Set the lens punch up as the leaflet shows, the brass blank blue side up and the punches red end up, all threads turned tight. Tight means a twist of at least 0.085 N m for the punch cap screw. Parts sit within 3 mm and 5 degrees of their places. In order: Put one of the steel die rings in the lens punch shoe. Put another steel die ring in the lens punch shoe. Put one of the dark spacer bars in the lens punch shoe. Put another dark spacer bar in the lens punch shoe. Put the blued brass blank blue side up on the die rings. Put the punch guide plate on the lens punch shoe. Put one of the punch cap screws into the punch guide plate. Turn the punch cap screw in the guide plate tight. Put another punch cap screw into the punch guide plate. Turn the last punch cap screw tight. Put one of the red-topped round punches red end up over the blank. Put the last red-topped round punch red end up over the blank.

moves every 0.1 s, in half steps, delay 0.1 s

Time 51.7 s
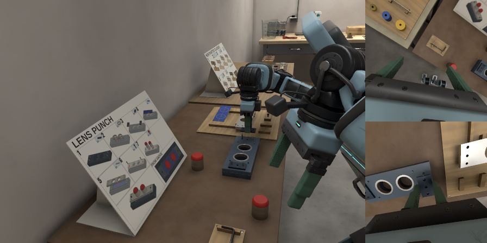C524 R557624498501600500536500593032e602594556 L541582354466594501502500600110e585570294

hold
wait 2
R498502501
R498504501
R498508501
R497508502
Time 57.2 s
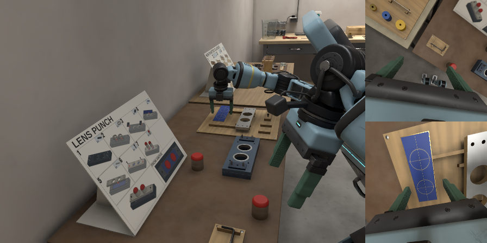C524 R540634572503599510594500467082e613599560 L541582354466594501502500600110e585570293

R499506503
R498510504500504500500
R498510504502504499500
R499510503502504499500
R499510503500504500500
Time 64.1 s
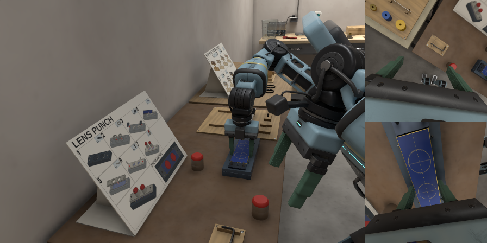C524 R545634468501600501594499465057e585558530 L541582354466594501502500600110e585570294

R501500502502500499500
R502494503503500498500
R503494505505498497500
R502494503506498499500
hold
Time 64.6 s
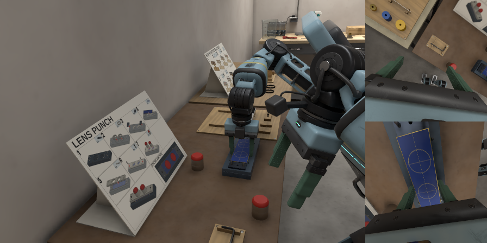C524 R546633469502600503594499465057e585557530 L541582354466594501502500600110e585570293

R500498500502500499500
hold
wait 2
R500500500
R500504500
R500508500
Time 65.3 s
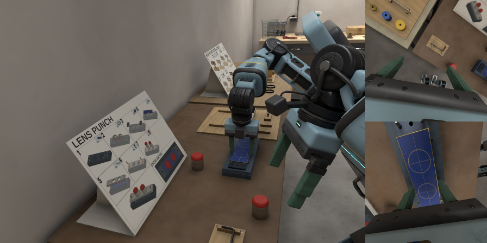C524 R546633469503600505594499465057e585557529 L541582354466594501502500600110e585570294

R500506496
R499504494
R500508496498500501500
R499500503500500500500
hold
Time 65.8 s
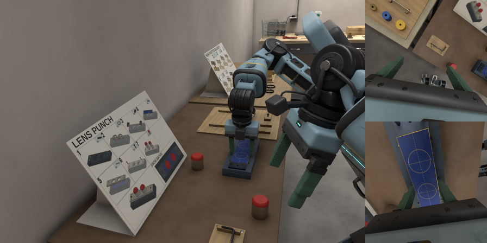C524 R545634468502600504594500465057e584557529 L541582354466594501502500600110e585570294

hold
hold
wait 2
R501494502
R502490503501502497500
hold
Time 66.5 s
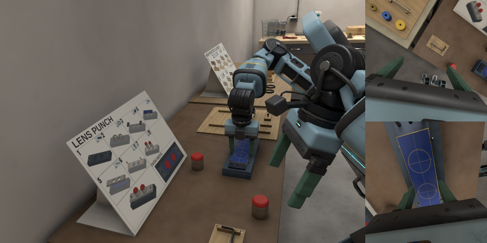C524 R545633469502600505594499465057e585557529 L541582354466594501502500600110e585570294

hold
hold
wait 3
R500502500
R499504498
R498508497
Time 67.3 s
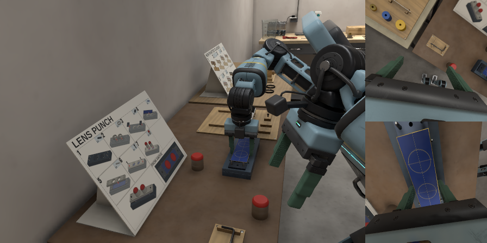C524 R546633469504600505593498465057e585557529 L541582354466594501502500600110e585570294

R497506495
R497502495498500501500e499494494
R499506498495500503500
R500510500492500502500
hold
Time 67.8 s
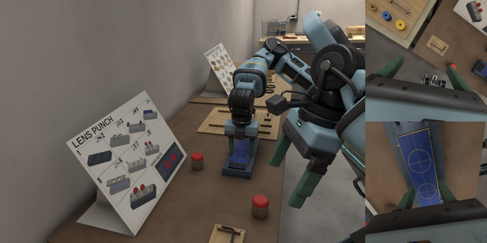C524 R545634468502600502593499464057e585557529 L541582354466594501502500600110e585570293

R498500501502500499500
hold
hold
hold
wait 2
R504494502503500498500
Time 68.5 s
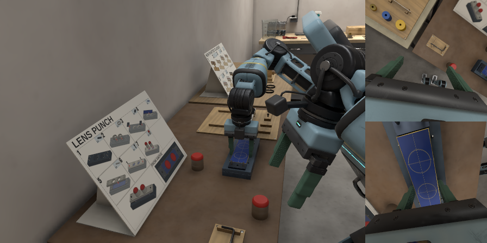C524 R545634468502600502593499464057e585557529 L541582354466594501502500600110e585570293

R506490506505500497500
R502492503503500498500
hold
hold
hold
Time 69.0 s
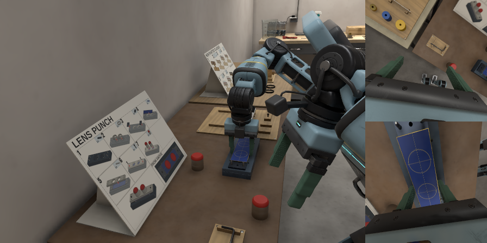C524 R545632469503600504593499464057e585556529 L541582354466594501502500600110e585570293

hold
R500502500
R500506500
R499508498
R498504497
R499502494
R500506496496500500500
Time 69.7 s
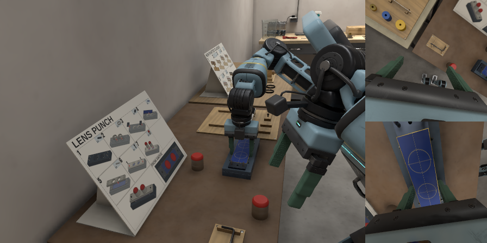C524 R545634469503600504593499464057e584557528 L541582354466594501502500600110e585570293

R502510499492500502500
Re505504509
hold
R500500500502500499500
hold
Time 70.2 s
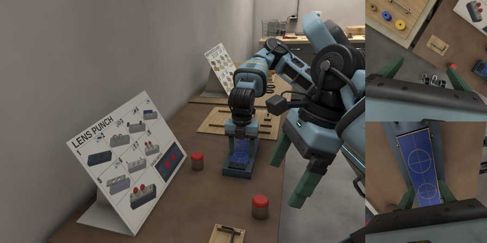C524 R545634468501600501593499464057e586557530 L541582354466594501502500600110e585570293

hold
hold
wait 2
R499494503502500499500
R500490504503500498500
R502492503505500497500
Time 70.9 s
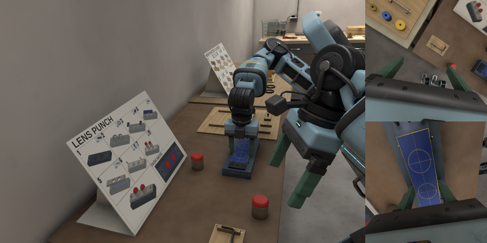C524 R545633469502600502593499464057e585557530 L541582354466594501502500600110e585570293

R502496503505500497500
hold
hold
R500500500
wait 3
R500500500
R500504500
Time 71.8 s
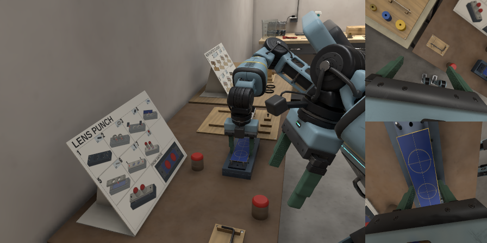C524 R545632469503600504593499464057e585556529 L541582354466594501502500600110e585570293

R499506498
R498506497
R497504495
R499504494498500501500
R501508497494500501500
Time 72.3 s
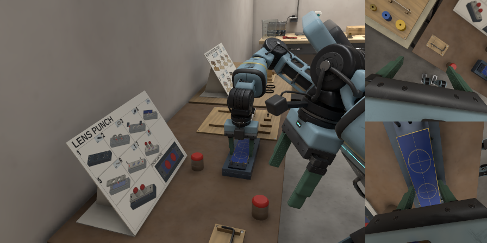C524 R545634469503600504593499464057e584556528 L541582354466594501502500600110e585570293

R500510500492500502500
hold
hold
hold
R497500499500500500500
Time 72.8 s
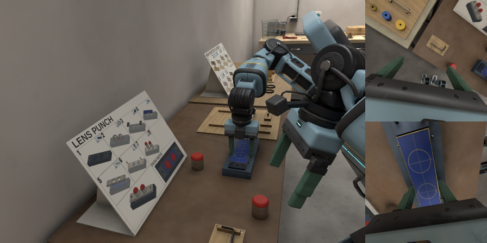C524 R545634468501600500593499464057e585557530 L541582354466594501502500600110e585570293

hold
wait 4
R501496502502500499500
R502492503503500498500
R502492503505500497500
R502494503505500497500
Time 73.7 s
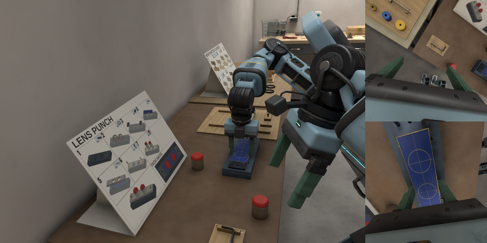C524 R545633469502600502593499464057e585557530 L541582354466594501502500600110e585570293

hold
hold
hold
R500500500
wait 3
R502500499
R502502499
R500504500
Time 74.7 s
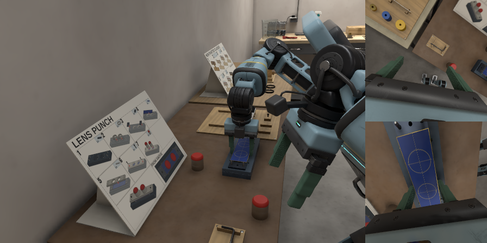C524 R546633469503600504593498464057e585557529 L541582354466594501502500600110e585570293

R499506498
R498506497
R497504495
R498506497
R500500500
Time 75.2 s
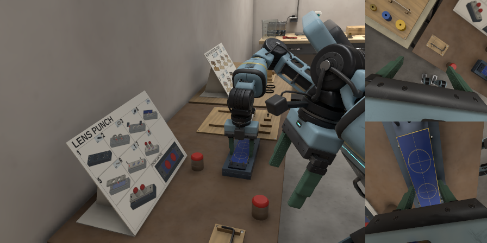C524 R545634468503600504593499464057e584557528 L541582354466594501502500600110e585570293

R500500500
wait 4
R499502498
hold
R501502497498498501500
R501504497497498502500
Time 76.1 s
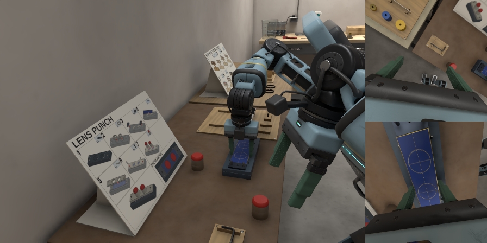C524 R545634468503600504593499464057e584557528 L541582354466594501502500600110e585570293

R501506497496500500500
hold
hold
R499500498500500500500
R499500498502500499500
hold
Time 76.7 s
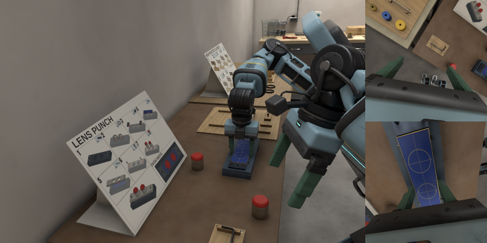C524 R545634468502600502593499464057e585557529 L541582354466594501502500600110e585570293

hold
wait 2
R501502497497500499500
R502502496496500500500
hold
hold
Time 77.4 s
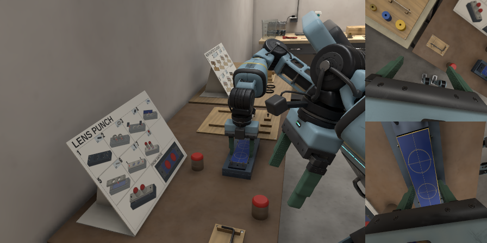C524 R545634468501600501593499464057e585557530 L541582354466594501502500600110e585570293

hold
R500500500500500500500
hold
hold
hold
R499500498500500500511
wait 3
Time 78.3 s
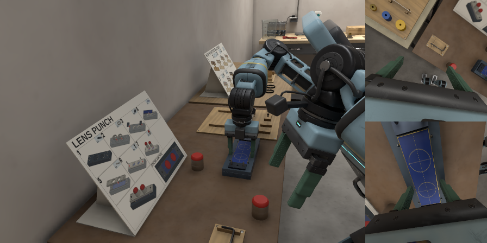C524 R545634468501600501593499464068e585558530 L541582354466594501502500600110e585570293

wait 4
R500500500499500498500
hold
hold
R501478502
R503458505500498500500e512504516
